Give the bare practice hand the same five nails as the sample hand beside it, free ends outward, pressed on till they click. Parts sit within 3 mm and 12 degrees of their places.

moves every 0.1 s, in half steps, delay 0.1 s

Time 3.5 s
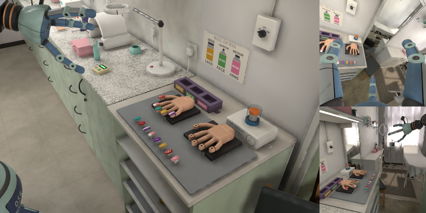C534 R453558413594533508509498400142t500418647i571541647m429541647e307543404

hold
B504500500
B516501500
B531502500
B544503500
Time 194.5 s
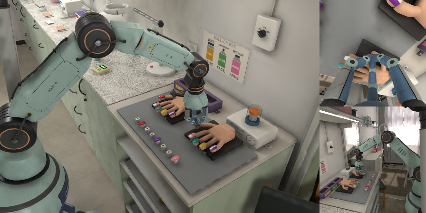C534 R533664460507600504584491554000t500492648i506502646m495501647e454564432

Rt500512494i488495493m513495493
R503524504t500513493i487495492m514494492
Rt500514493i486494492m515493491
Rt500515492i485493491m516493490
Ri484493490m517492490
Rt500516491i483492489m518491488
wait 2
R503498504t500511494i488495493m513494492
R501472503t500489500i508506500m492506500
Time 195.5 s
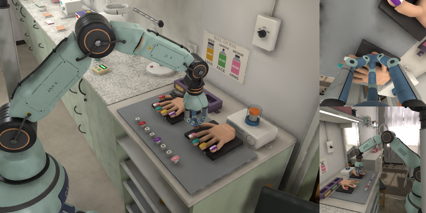C534 R533664460508600505583491554000t500492647i506502646m495501646e454564432

R496438498501500498500t500469501i531519502m468519501
R485424490503500495500t500458501i538523501m462523501
R474442482505500487500t500466499m468519500
R469464477506500476500t500482498
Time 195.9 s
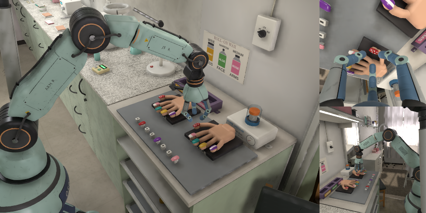C534 R532654460509599506583489554051t500465648i529516648m472516648e449559431

R463480476509500471500
R461486475509500471500
R459488474509500471500
R459490474509500471500
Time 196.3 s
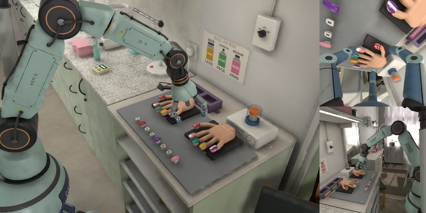C534 R525648454529595511579469553088t500448647i545526647m455526647e434547425

R461490475507500470500
R464490474509502471500
R466492478509500475500
R474494482507500479500
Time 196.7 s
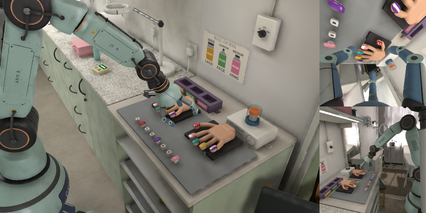C534 R517645449550585517570449550088t500447646i545526647m455526647e418539420

R486496488502500488500
hold
hold
hold
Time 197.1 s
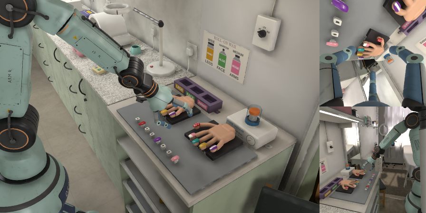C534 R513644446559579519564440548088t500447646i545526647m455526647e413537418

hold
hold
hold
hold
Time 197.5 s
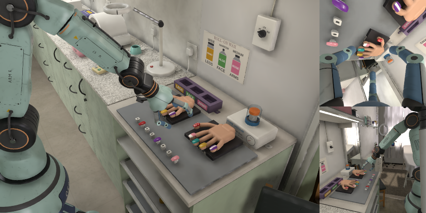C534 R514644446559579519564440548088t500447646i545526647m455526647e413538418

hold
hold
hold
hold
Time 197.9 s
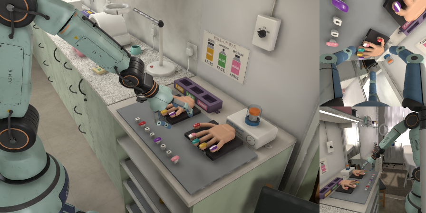C534 R514644446559579519564441548088t500447646i545526647m455526647e413538418

done
